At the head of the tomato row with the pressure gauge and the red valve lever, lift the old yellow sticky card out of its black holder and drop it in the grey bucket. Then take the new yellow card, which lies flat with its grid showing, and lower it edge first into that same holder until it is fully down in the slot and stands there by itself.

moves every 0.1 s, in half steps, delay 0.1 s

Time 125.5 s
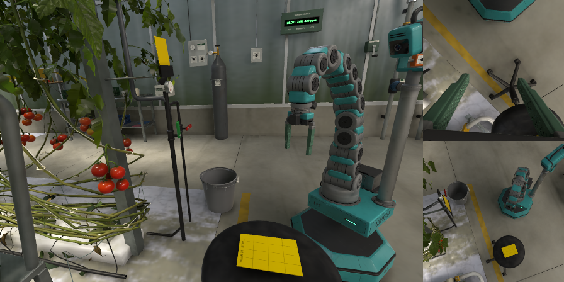C519 R580579435500600500554500416080e627506472

hold
R500494500
R500482500e500484500
R499468503e500466500
R499454503e500456500
R501448502e500456500
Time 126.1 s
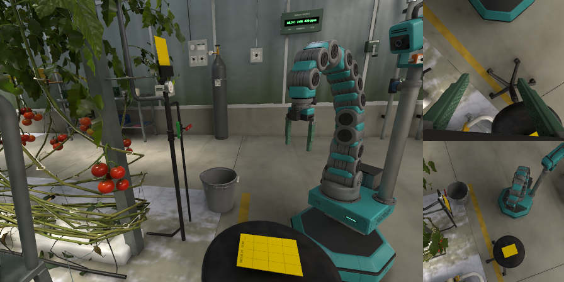C519 R580573435500600500554500416080e627500472

R500452500e500458500
R499456503e500458500
R499460503e500458500
R501458502e500458500
R500460500e500460500
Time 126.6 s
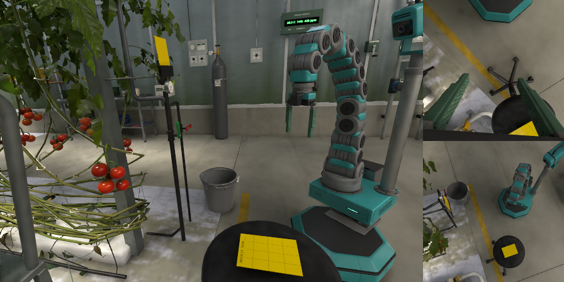C519 R580560435500600500554500416080e627488472

R500468500e500462500
R501484502e498476501
hold
hold
hold
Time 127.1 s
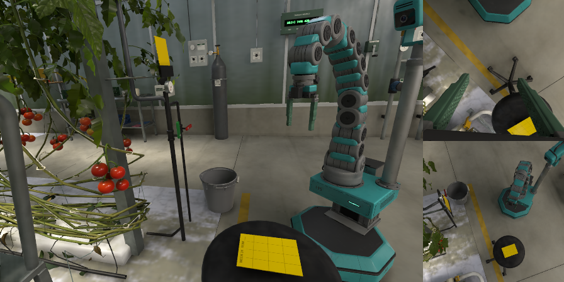C519 R580556435500600500554500416080e627483472

hold
R489496500495504504500
R476492499491508510500
R464486498487510514500
R456484495484514518500
R450482495481516521500
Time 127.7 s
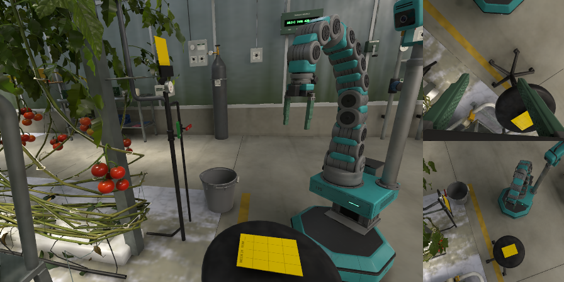C519 R576555434494600495550499413080e628483475

R447478494478518525500
R446476497476518525500
R445476498478518525500
R440474497478518525500
R440474497477518527500
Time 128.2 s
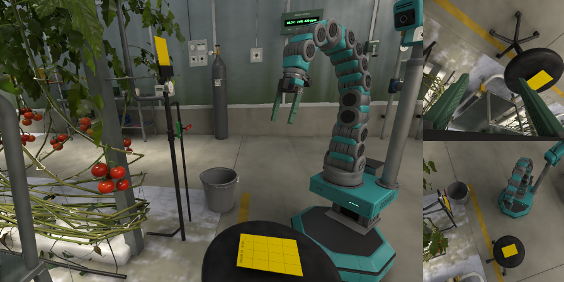C519 R560549432469592478534489407080e632484482

R441476499477518527500
R444474500476518525500
R442470501476518525500
R442470501476518525500
R442470503478520525500
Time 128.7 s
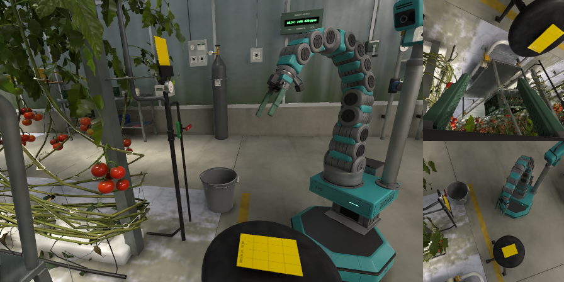C519 R544542432444576467523476406080e636486485

R442468503479520527500
R442466503477520527500
R445468504476518525500
R447468508478518525500
R445466508478520525500
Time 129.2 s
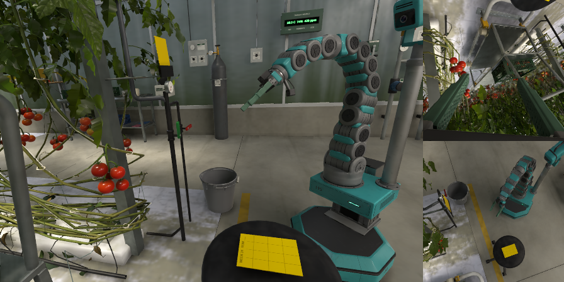C519 R530534433425556465514462409080e637488483

R446466510476520525500
R446468512476520525500
R449470513476518525500
R450468515476518525500
R451468519475518524500
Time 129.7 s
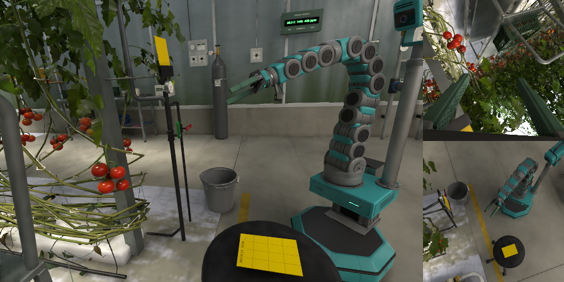C519 R514524436408528472508444418080e635491472

R453470522476518525460
R454472524474516526460
R456474523474514526460
R456474525476514525500
R459474526477514527460
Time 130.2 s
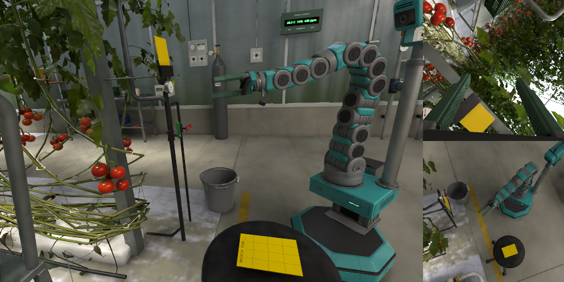C519 R502517441402501482512429431067e626496463

R464474527475514528462
R466474528477514527500
R469476529477514527500e450530465
R469480529478514529500e445532467
R475478528478514529500e444530472
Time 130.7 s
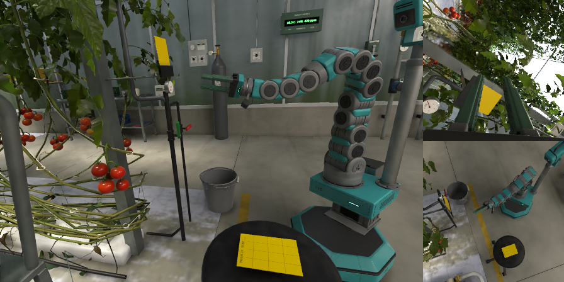C519 R492510449403475497523419445024e614503455

R478480529477514527500
R480484528477516527500
R483484527478518529500
R487488525480518528500
R490490526479518527500
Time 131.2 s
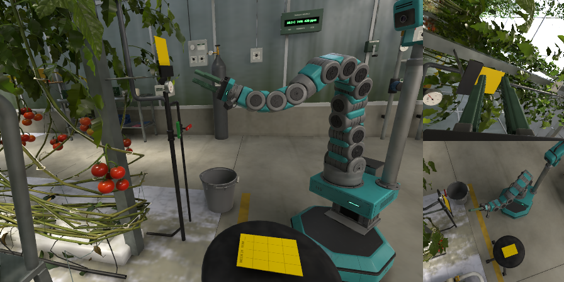C519 R486505456414453518537417458024e599511450

R493492525479518527500
R494496522479518527500
R495494519481518526500
R497498519483516522500
R499498513487510516500
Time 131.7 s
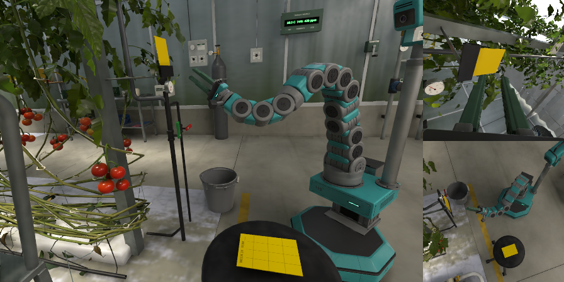C519 R484504462431440541550420466024e584518444

R498498512492506512500
R501498506496504506500
hold
R503498501
hold
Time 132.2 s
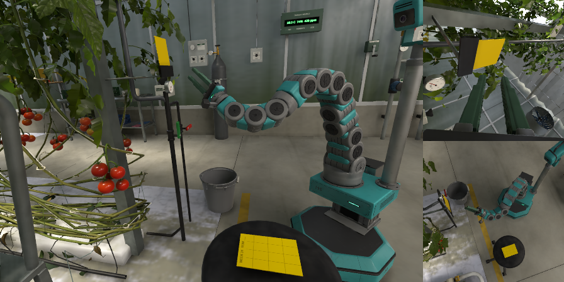C519 R484503464437438547554422468024e581520443

hold
hold
hold
R502496504
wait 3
R491486499501494502500
R477472497502488506500
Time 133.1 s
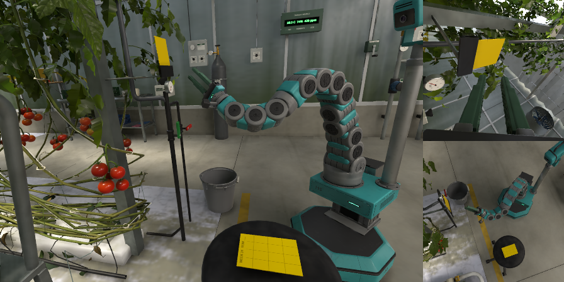C519 R483502464437437546555422469024e581520444

R463458494506480508500
R450450491508474508500
R440440491508470509500
R433436492511468510500
R429444491510470509500
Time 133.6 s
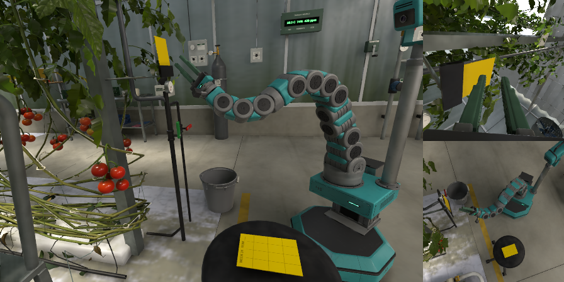C519 R469488461435429527568430478024e572520452

R429452496509474507500
R437466505507484506500
R448486516503492501500
R470494522
R492496527
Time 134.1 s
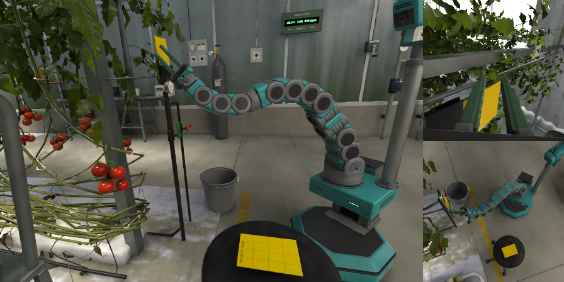C519 R453481463435426516573433484024e560525459

R502498530502498499500
R505498526
R507498525
R508498525
R508498525
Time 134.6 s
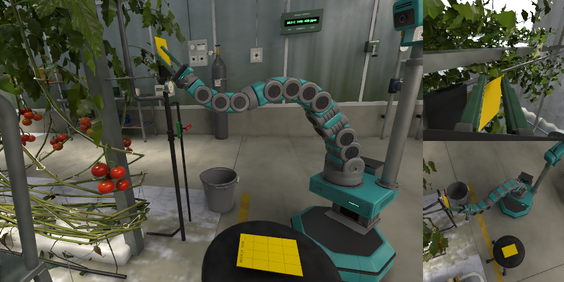C519 R454481471434426514572433484024e561523465

R509498520
R513498510
R520498500
R534502494500500504500
R548508499501500506500e525496487
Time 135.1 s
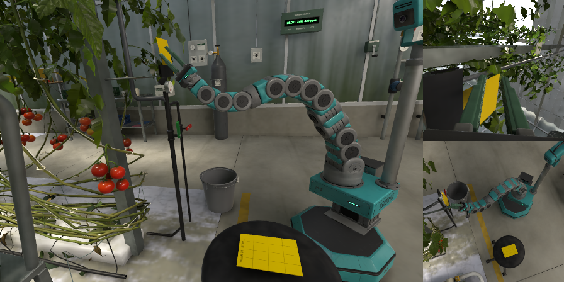C519 R458481473435426514573433484024e563522467

R552522519504500514500
R549538544505502522500
R539548561506500528500
R532554569505500533500
R524554572506500534500
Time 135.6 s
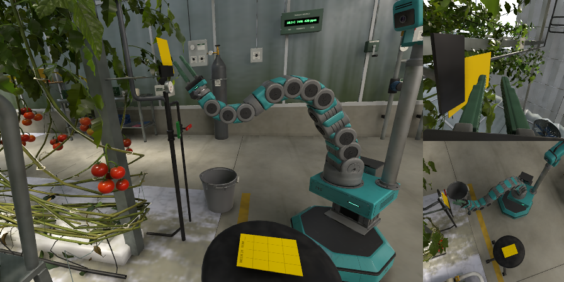C519 R470491482448415511583447482024e564526471

R514556568506500534500
R504548561506500534500
R492544553507500532500
R482534540506500528500
R471526530504502524500
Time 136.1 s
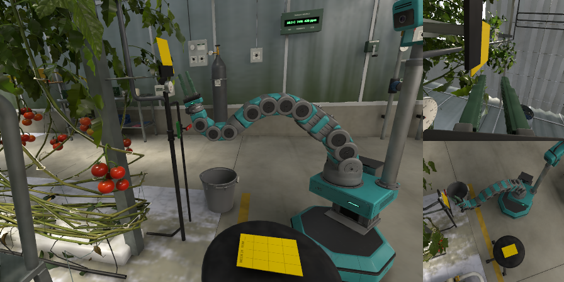C519 R470505499476403505595476480024e543553488

R470514515504500520500
R471504508504500514500
R474494500503500512500
R477488497502500510500
R484478494
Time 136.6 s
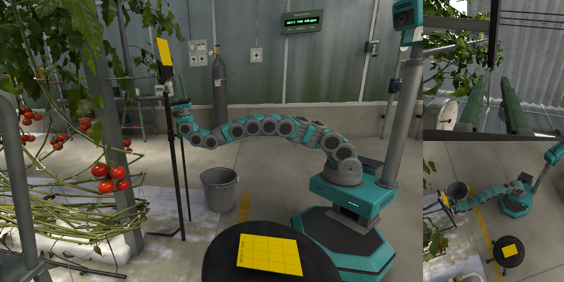C519 R461505501491400503597490479024e528574493

R492466491501502502500
R499462492
R498476494500500500500
R502482495
hold
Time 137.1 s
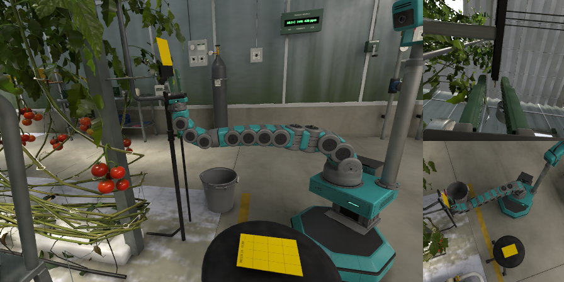C519 R459499499492400502597491479024e525579493

hold
hold
hold
hold
R506496498
hold
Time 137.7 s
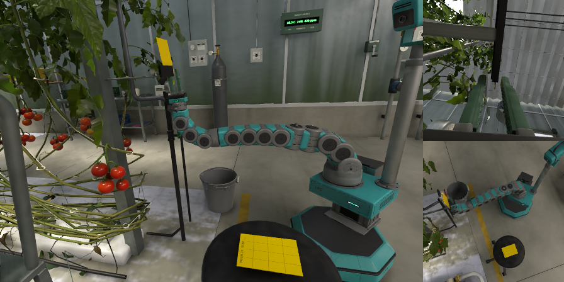C519 R460498499492400502597491479024e526577492

hold
hold
R502498499500500500476
hold
hold
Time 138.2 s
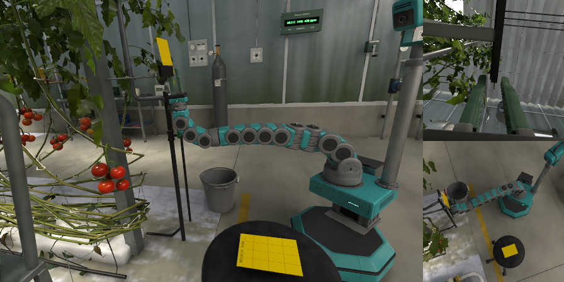C519 R460498498492400502597491479024e526577492

hold
hold
hold
R504494500
R503486501
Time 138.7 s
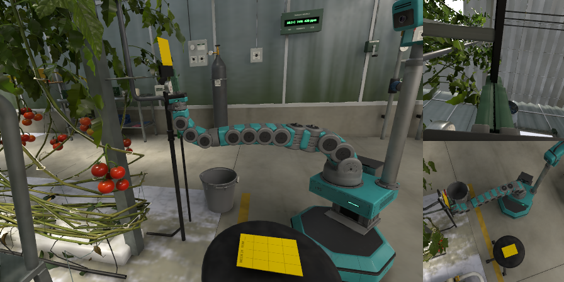C519 R460498498492400502597491479000e526577492

R503478501499500498500
R503476501
R503470501501500497500
R500476500
R504470500499500498500
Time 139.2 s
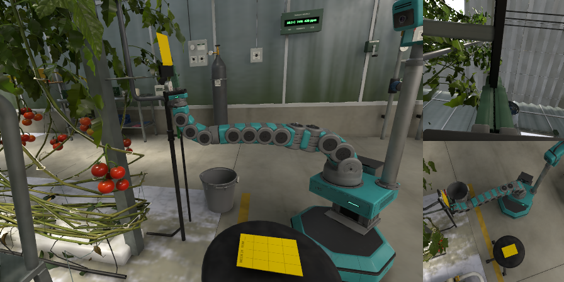C519 R460493499490401502597490479000e526574493

R503476501498500496500
R504476500
R503486501
R500498500
hold
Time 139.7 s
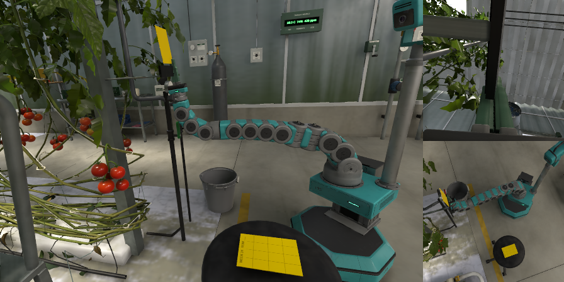C519 R460488499489401503597488479000e527570493

hold
R516496497
R530496494
R538490492496500500500
R530494500485498500500
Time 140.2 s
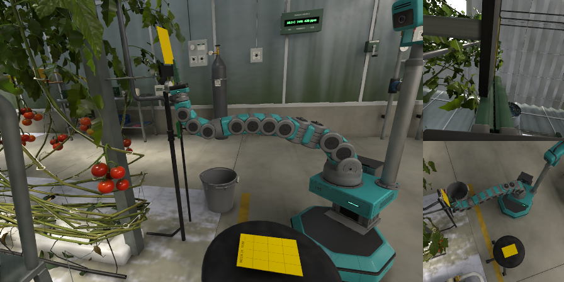C519 R463488498488401503597488479000e533559490

R527492506477496501500
R527486517469494504500
R528488529465494504500
R531488537462496503500
R537484545460496504500
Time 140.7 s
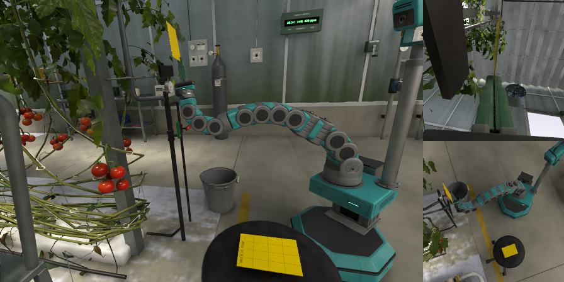C519 R470486502489404524598485486000e538551480

R538486558460496504500
R539492566462494503500
R543496575462494503500
R542502578462494503500
R541510585462494503500
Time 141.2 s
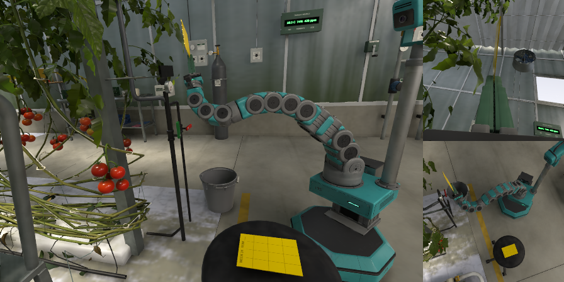C519 R481485520489419558599485496000e549535474

R543514590462494503500
R542524593461494501500e544448516
R541532596463492501500e547448523
R535542596464490498500e549454538
R530548596464490498500e550462550
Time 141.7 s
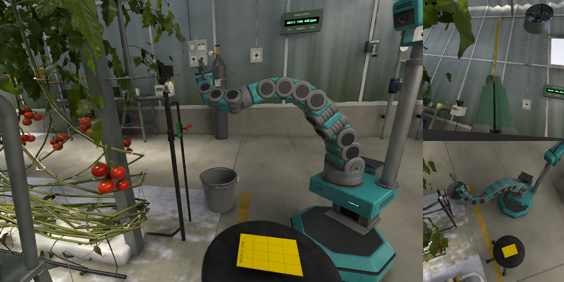C519 R491492545485443581599487508000e562521480

R529554594463490496500e551468559
R521562589466488493500e553474562
R517564584467486490500e551478567
R509574583467486488500
R505580576468486486500
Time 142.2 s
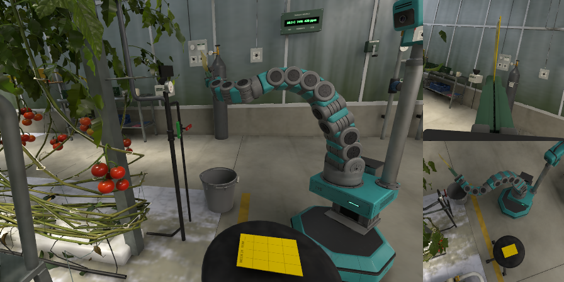C519 R497509570473472592596485523000e575515497

R502582571470484485500
R498586566471482484500
R494590561472482481500
R495592559475482482500
R497592554476480484500
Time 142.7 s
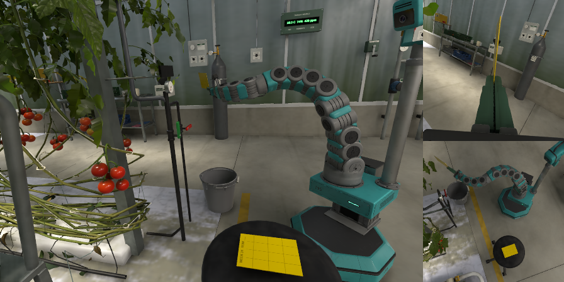C519 R496533589458502591589480542000e584517515

R497596549477480482500e526516561
R497596545480480483500e522518556
R500598541480480485500
R503600538480480485500
R508602534482478484500
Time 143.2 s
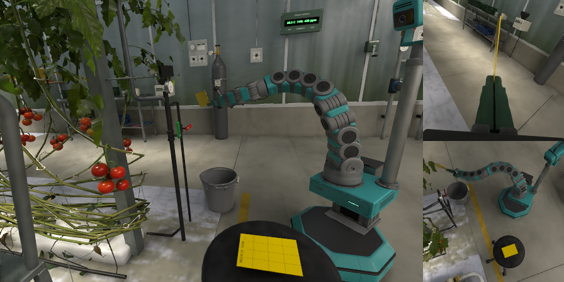C519 R495560601445527579576478561000e590524531

R510604528483478486500
R514604522484478487500
R520606517484478487500
R524604511486480487500
R528602505486480488500e516526543
